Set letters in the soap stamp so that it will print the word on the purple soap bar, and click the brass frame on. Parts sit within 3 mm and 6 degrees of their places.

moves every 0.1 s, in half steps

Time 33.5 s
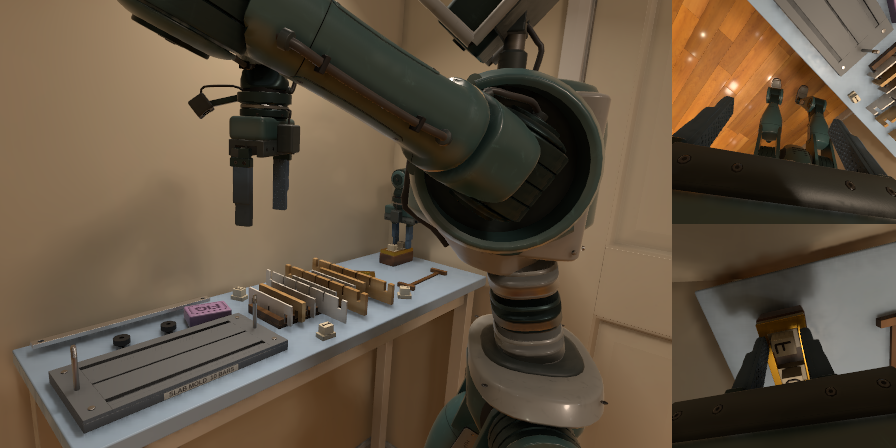C513 R559598593506600505572499431038e595503541 L478537397500600500525500597110e479483322

R500492500
R500482500
R500466494
R502452483500498500500
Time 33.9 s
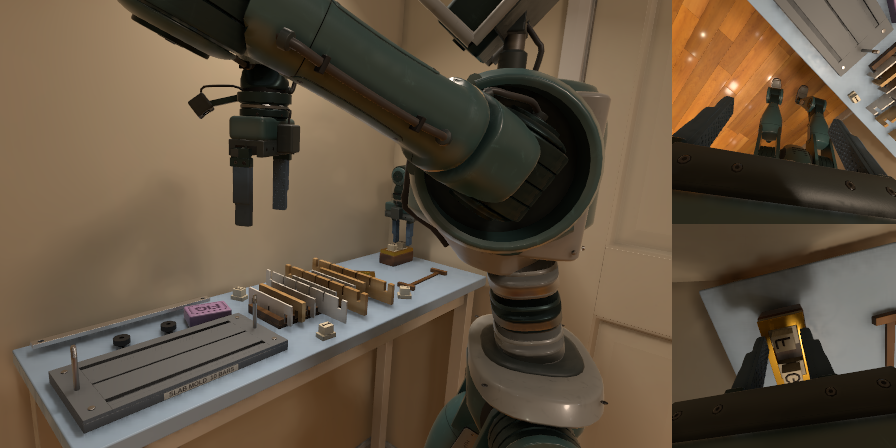C513 R558595592506600505572499431038e597500540 L477537397500600500525500597110e479483322

R504452459500494500500
R508468430498488499500e535450472
R510482407498480499500e536448468
R510490394497474500500e536450465
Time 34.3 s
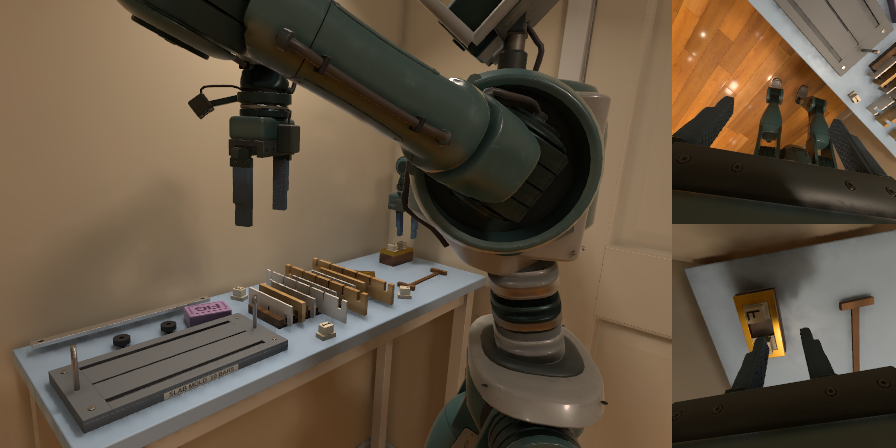C513 R560587579506600505578499437038e603490535 L478537397500600500525500597110e479483322

R512492390496470499500
R512490390496464499500
R503492388496460499500
R490494390497460500500
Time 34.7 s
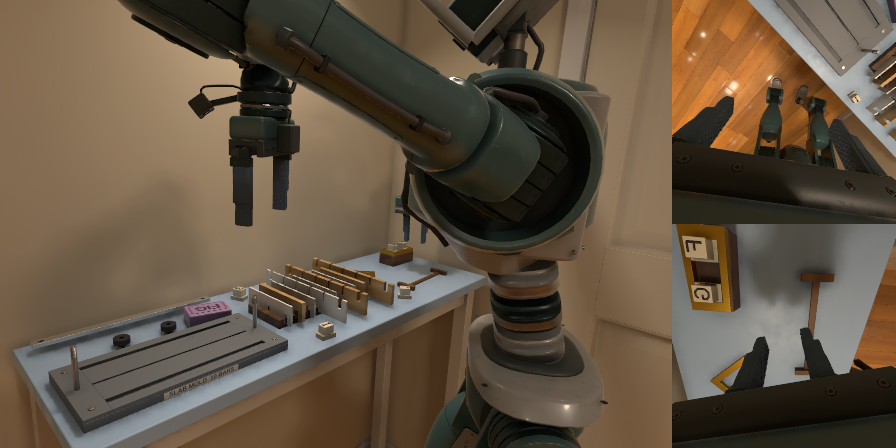C513 R562585556505600505591497459038e609480527 L478537397500600500525500597110e479483322

R471496397497462500500
R451500401496462499500
R434504412496462499500
R421504423496462502500
